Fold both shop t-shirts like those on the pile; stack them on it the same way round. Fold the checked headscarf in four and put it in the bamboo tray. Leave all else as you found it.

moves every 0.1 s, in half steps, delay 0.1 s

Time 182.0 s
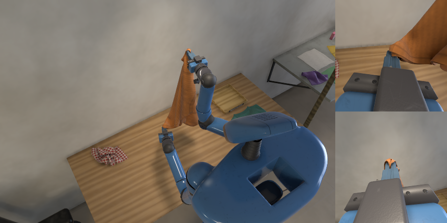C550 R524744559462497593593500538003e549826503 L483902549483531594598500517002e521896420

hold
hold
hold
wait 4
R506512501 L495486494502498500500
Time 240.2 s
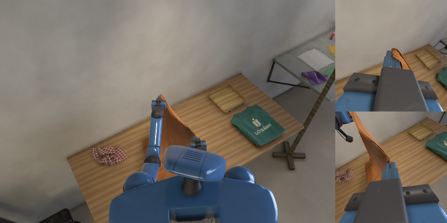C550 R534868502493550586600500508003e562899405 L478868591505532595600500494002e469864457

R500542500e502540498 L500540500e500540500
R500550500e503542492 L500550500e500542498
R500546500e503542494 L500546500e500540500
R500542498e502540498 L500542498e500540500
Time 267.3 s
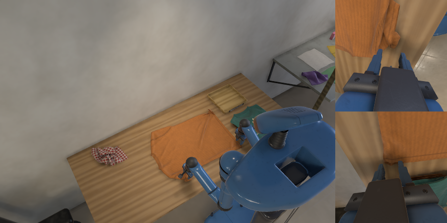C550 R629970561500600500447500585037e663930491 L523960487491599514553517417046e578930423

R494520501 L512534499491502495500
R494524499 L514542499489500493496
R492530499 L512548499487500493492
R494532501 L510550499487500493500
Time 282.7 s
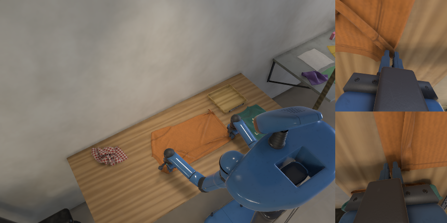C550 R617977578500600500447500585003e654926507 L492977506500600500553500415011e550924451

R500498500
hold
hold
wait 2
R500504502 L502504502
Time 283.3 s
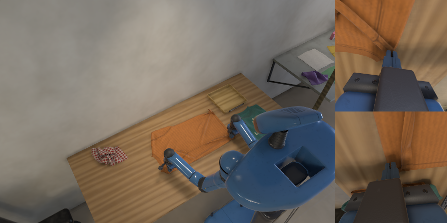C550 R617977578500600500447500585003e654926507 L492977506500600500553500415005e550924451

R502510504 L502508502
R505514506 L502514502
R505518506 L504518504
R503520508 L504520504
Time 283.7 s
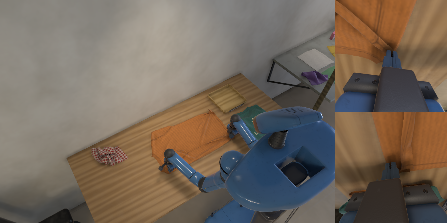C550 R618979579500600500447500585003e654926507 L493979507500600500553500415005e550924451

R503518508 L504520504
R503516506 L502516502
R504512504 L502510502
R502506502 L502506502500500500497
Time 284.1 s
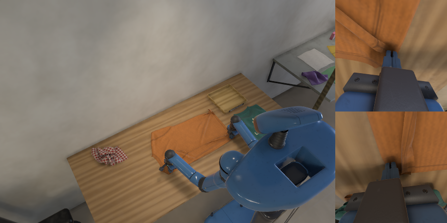C550 R618983580500600500447500585003e654926508 L493983507500600500553500415005e550924451

hold
L500504500
L500504500500500500507
hold
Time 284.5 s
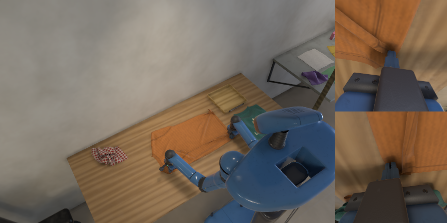C550 R618983580500600500447500585003e654926509 L493983507499600500553500415000e550924451

hold
R505502493 L505504493
R509502487 L509504487
R511504485 L512504481
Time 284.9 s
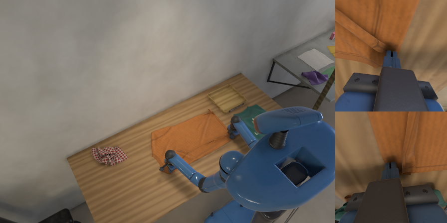C550 R619983580500600501447499585003e654926508 L494983507499600500553501415004e551924450

R510502483 L512504479
R514502479 L514504477
R514502477 L516504474
R516502474 L517504472
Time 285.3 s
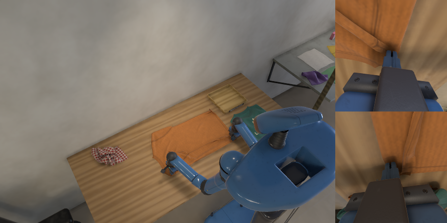C550 R621983576500600501447499585003e656927504 L496983503499600501553501415004e554926447

R517502470 L519504470
R519502468 L521504466
R521504466 L522504462
R522502462 L526504459
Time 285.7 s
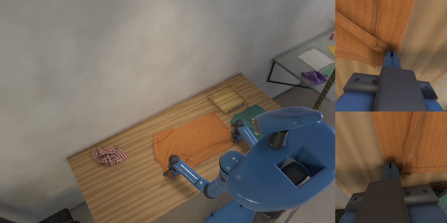C550 R625983570500600501447499585003e659929498 L500983496499600501553501415004e558928442

R524502459 L528504457
R526502459 L528504455
R526502457 L528504455
R526502457 L528504455
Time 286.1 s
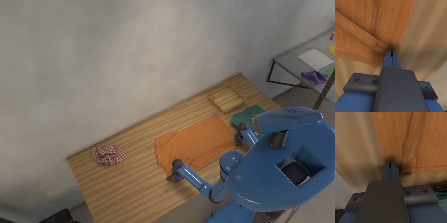C550 R630983562500600501447499585003e663930490 L506983487499600501553501415004e565930435

R526502457 L528504453
R526502457 L528504455
R524502459 L528504457
R522502462 L526504459
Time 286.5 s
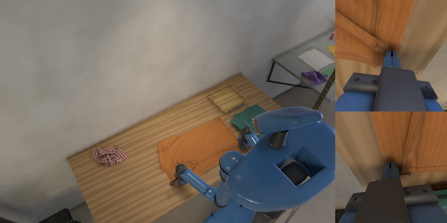C550 R635983553500600501447499585003e667930481 L512983478499600501553501415004e573930428

R523502464 L524504461
R521502468 L523504464
R517502470 L521504468
R515502472 L517504472
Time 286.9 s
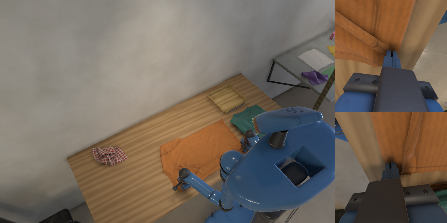C550 R640983546500600501447499585003e671930473 L517983471499600501553501415004e580930423

R516502474 L516502474
R514502479 L514504477
R512502481 L514504479
R510502483 L512502481
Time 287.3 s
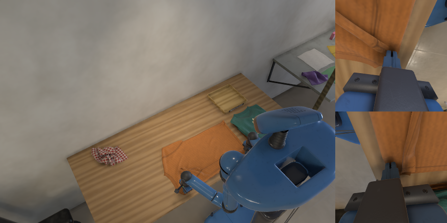C550 R643983541500600501447499585003e673929468 L519983466499600501553501415004e585930419

R509502485 L510504483
R505502489 L507504489
hold
hold
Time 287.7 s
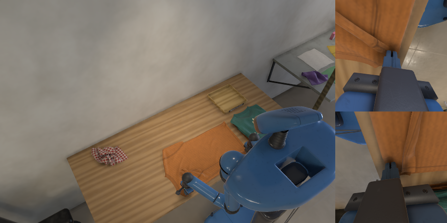C550 R644983539500600501447499585003e674928465 L521983463499600501553501415004e587929418

hold
hold
R498490502 L498490502
R495478507498500500504 L497476508500500498504
R493472511 L495470515
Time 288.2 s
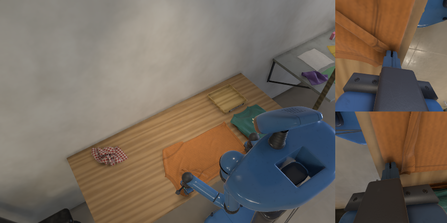C550 R644982539500600500447500585003e674928465 L521981464500600500553500415004e587929418

R491470515500500500505 L492468519500500500504
R490472517 L490472521
R488476519 L490476525500500500504
R484478526502500500500 L487478533
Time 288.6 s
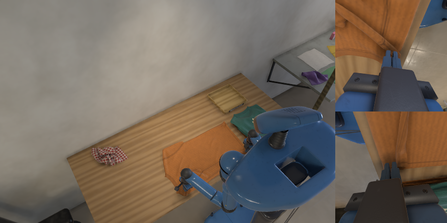C550 R642976543500600500447500585007e672929469 L519975468500600500553500415010e583930420

R481480532502500502504 L484480540502500502500
R478480540502500502500 L481480548
R475478549502500502503 L478480558502502502504
R471478557502500502500 L474480569504500502500
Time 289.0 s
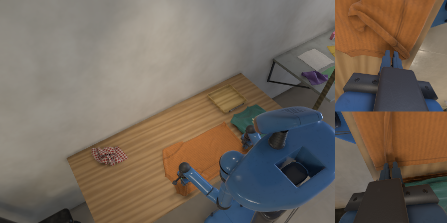C550 R637971550499600502447498585014e669930476 L515971478499600501553502415014e576930425

R468480561502500502503 L471482575504500502503
R462482568504500502500 L468482583504500502500
R461482572504500502503 L466482588504500502503
R461484574504500502500 L466484588504500502500
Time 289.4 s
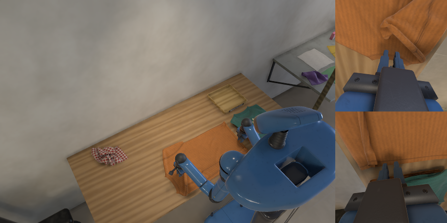C550 R630967565498600504447495585020e663930490 L509967495497600504553505415020e566930435

R461486574502500504503 L468486587504500502504
R463486572500500502500 L470488585
R464486568500500500504 L470488581500500500504
R464488564498500498500 L471488577498500498500
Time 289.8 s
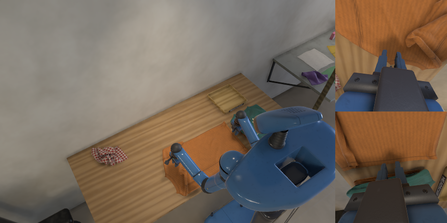C550 R620963583497600505447494584027e654925510 L501964516497600505553506415027e552924453

R466490562 L471490573498500498503
R468490559498500498500 L473490571498500500500
R471492553498500498505 L476492565498500500500
R473492549 L480492560498500498500
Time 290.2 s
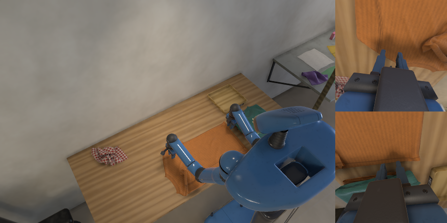C550 R614962594498600502447497585032e649920520 L495962530498600503553504415030e546917464

R476494544500500500500 L481494554498500498505
R478496540498500498500 L483494548
R479496536498500498503 L484496542500500500500
R481496532 L486496538
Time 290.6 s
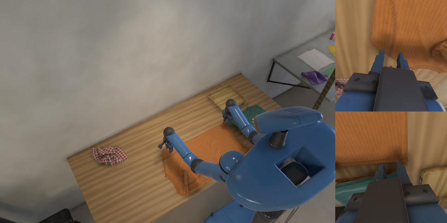C550 R608961605500600500447500585035e642911533 L491961543499600501553501415035e538906477

R485498528 L487496535500500500500
R486498525500500500500 L489498531
R488498521 L491498527498500498503
R491498513 L496498517
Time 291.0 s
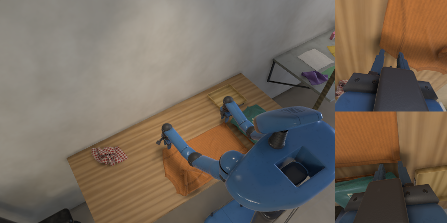C550 R605961611500600500447500585035e639906539 L488961550500600500553500415035e534897484

hold
hold
hold
L500498498
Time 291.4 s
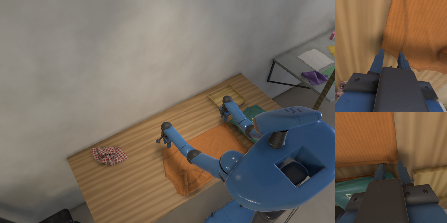C550 R604961611500600500447500585035e639905539 L488961551500600500553500415038e534896485

hold
hold
hold
hold
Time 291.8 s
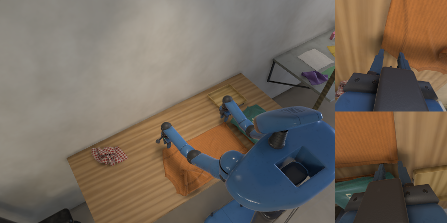C550 R604961611500600500447500585035e639905539 L488961551500600500553500415038e534896485

R500504500 L500504498
R500516500e500516502 L500516500e502520498
R502532500e500536502 L500534500e502540498
R502546500e500546500 L500546500e502548498
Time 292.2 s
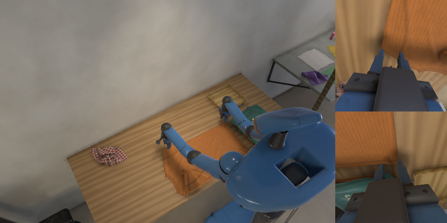C550 R604963611500600500447500585035e639906539 L488963550500600500553500415038e534897485

R500550500e500542500 L500550502e500544500
R500550500e500540500 L500550500e500542500
R500542498e498540500 L500542500e500542498
R500526498e498540500 L500526500e502544498
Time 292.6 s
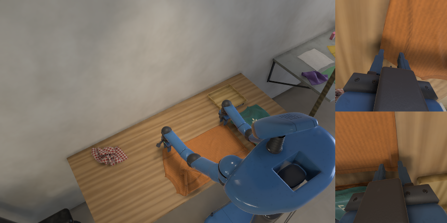C550 R604975611500600500447500585035e639916539 L488975551500600500553500415038e534907485

L500508500
R500500500
hold
hold
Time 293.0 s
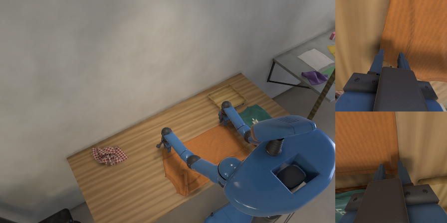C550 R604977611500600500447500585035e639922539 L488977551500600500553500415038e534913485

hold
R500506500 L500506500
R502512500 L498510500
R502516500 L496514502
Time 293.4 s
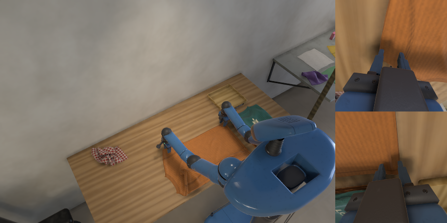C550 R604978611500600500447500585035e639922539 L488978551500600500553500415038e533912485

R504520500 L494518505
R502522500 L494522505
R502520500 L496522502
R502516500 L496516502502500502500
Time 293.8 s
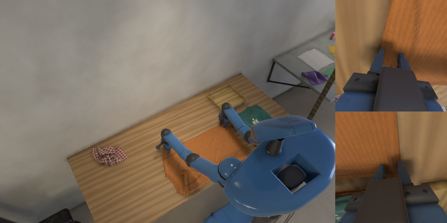C550 R605982611500600500447500585035e639922539 L487982551500600500553500415038e532910487

R502512502 L496510502
L498506500
R500504500
L500506500
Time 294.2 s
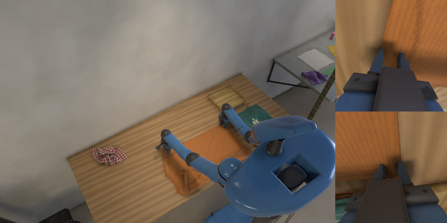C550 R605984612500600500447500585035e639921540 L486983552499600501553501415038e531908488

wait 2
R502504498500500498495 L502506496500500498495
R502504496500500498490 L502506496500500498490
R503504494 L503506494498500500490
R503504494498500500490 L505506491498500500490
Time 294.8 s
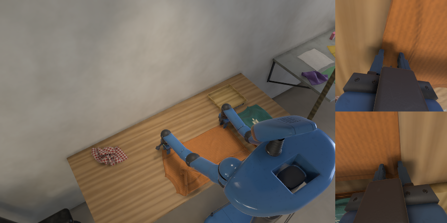C550 R605984611501600500447500585034e639922539 L486983552500600501553501415029e532909487

R503504494498500500490 L505506493500500500490
R503504494500500500490 L505506493500500500490
R503504494500500500495 L505506491498500498490
R503504494500500500493 L503506494498500500491
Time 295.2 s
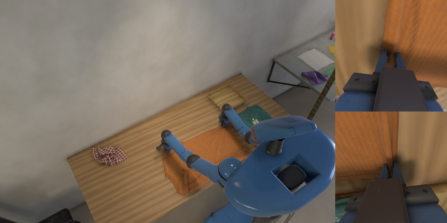C550 R606984610500600500447500585015e640923538 L487983550499600501553501415019e533912486

R504504496 L503506494500500500491
R504504496 L505504493500500500495
R503504494500500500495 L505506491498500498495
R503504494 L505506493
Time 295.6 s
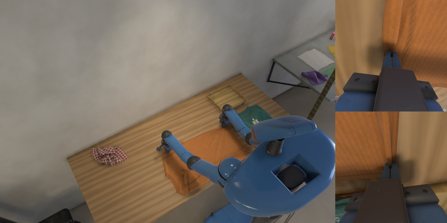C550 R606984609500600500447500585006e641924537 L488983549499600501553501415003e534914484

R504504496
hold
hold
L502504498500500500500
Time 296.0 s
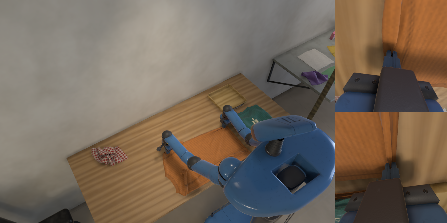C550 R607984608500600500447500585004e641925536 L488983549500600501553501415003e534914484

R502498496500500500500 L503496494502500502500
R504494496502500502500 L505488491504500504500
R504490496504500504500 L507482491506500503500
R503486494506500503500 L507476489506500503500
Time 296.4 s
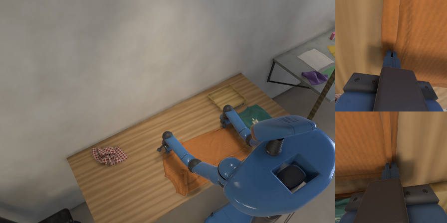C550 R607983608499600501447498585004e642926535 L489982548498600503553504415003e536918481

R503484494506500503500 L507474487509500505500
R503486494506500503500 L507474487509500505500
R505484493507500505500 L509472485509500505500
R505484491507500505500 L510468483511500507500
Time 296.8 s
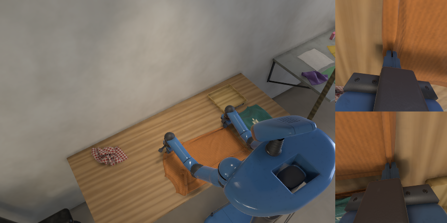C550 R608980606496600506447493584004e644929531 L490976545494599509553511416003e539924476

R507482491509500505500 L514468479511500509500
R509480487511500505500 L514466477513500509500
R511480485511500507500 L517466472513500507500
R510480483511500507500 L519466468513500507500
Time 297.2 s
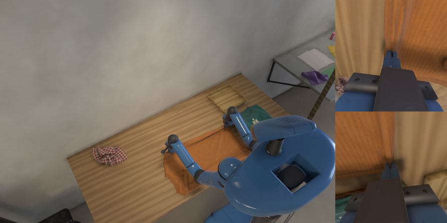C550 R610976604492599513447485584004e646933526 L493968541488597519551522417003e545931468

R512482481511500507500 L521468464513500509500
R512484481513500507500 L522472460513500509500
R514486479513500509500 L524476457515500509500
R514488477513500509500 L526480455515500509500
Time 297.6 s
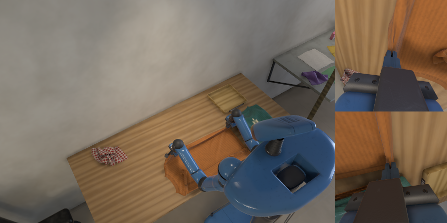C550 R613972599485596523449473581004e652939516 L499961531481593530549536421003e553940455

R514492477513500507500 L528488453513500507500
R516498476513500507500 L528496453511500507500
R516502476513500507500 L528504455509500505500
R516504476511500507500 L528510455506500503500
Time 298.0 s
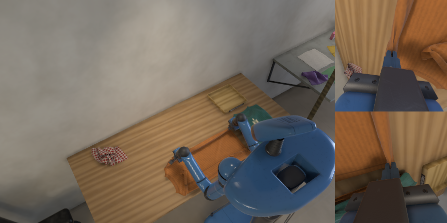C550 R616971595481593531450464579004e655942509 L504960522476590538547545424003e560944445

R514506479511500507500 L526516457506500503500
R512510481511500507500 L522520460506500503500
R510514483509500505500 L521526464504500504500
R510514483509500505500 L519528468504500504500
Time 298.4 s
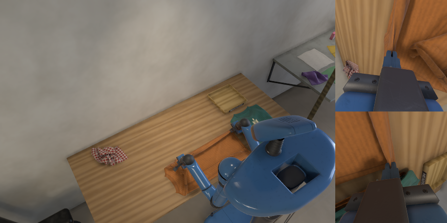C550 R619972590476589538452455576004e660945498 L510963513474587542546549426003e569946433

R511514485509500505500 L517530472504500504500
R509514487506500503500 L516528474504500504500
R507514489504500504500 L514528479504500502500
R505514491504500504500 L510528481504500502500
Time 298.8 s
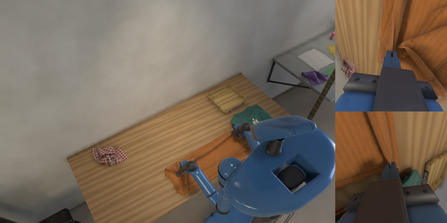C550 R621976587474587542454450573004e663946491 L513970507472585545545553428003e577947423

R505512493506500503500 L508526483
R505512493 L509524485502498502500
R503510494504500502500 L507522489
R502510496504500502500 L505520491502500502500
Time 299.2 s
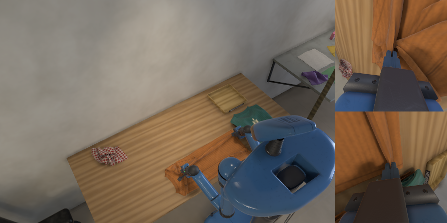C550 R622978585472585545455447571004e665947486 L515976503471584546545555429003e582946418

R502508496 L503518492
R502508496502500502500 L503516494502500502500
L502510496
R502502500
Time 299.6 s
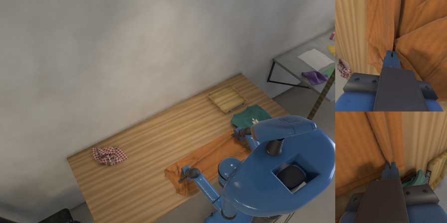C550 R622980585471583547455445570004e666947484 L516979502470583548544556430003e585945415

hold
hold
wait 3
R500500498
hold
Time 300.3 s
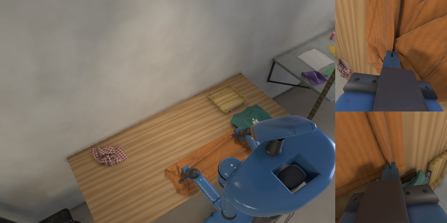C550 R622981585471583547455445570004e666947483 L516979502470583548544556430003e585945414

hold
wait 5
R498498502500500500510 L500498502500500500505
R496496504500500500508 L498496504500500500509
R496496504 L496496504
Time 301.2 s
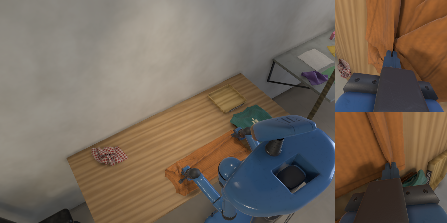C550 R622980585471583547455445570004e666947484 L516979502470583548544556430011e585945415

R498496504500500500514 L496498504500500500507
R498496502 L498496502
R498496502500500502512 L500496502500500500506
R500496502 L500496500
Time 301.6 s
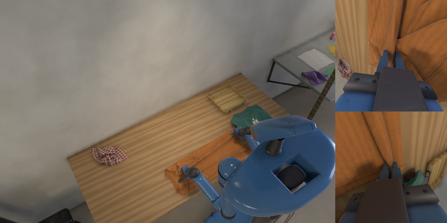C550 R621980585471583547455445570019e666947484 L516979503470583548544556430024e584946415

R500496500 L500496500
R502496496500500498500 L502494498498500498500
R503498494 L504494496
R507498487 L505496491496500498500
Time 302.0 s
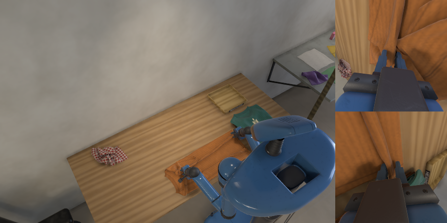C550 R622979585471583547455445570024e666947484 L516978503471583547544555429024e584946416

R512498481498500498500 L507496487496500498500
R516498476 L509494485496500496500
R518498474498500498503 L510494483496500496503
R519500470 L512496481496500498503
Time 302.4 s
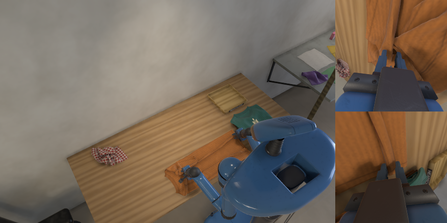C550 R624979581472584546455446571024e667947481 L518977500472585544545552428024e584946415

R517500470498500500500 L512496479496500498500
R510498483 L509498487
R504498496
hold
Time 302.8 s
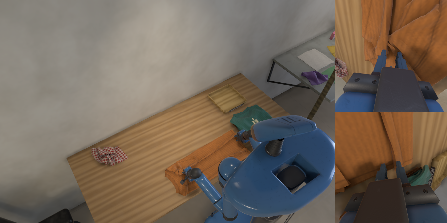C550 R627978576472585545455447572027e669947476 L520976497473586542546550427027e586945413

R500502500
L500498500
hold
hold
